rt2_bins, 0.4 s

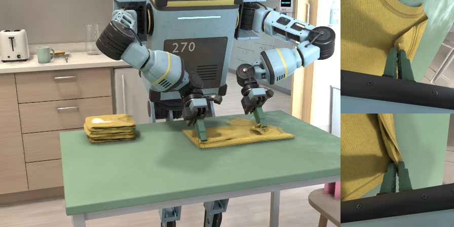R 463 -106 25, 68 -2 -74, 74 1 68, 7. L 408 139 31, 67 0 -74, 74 0 67, 5. Base. Camera 1698 -567 469, -93 26 -26, 28 96 -2

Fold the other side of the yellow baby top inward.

0 132 128 133 128 128 128 189 132 128 132 128 128 130 189 128 128 128
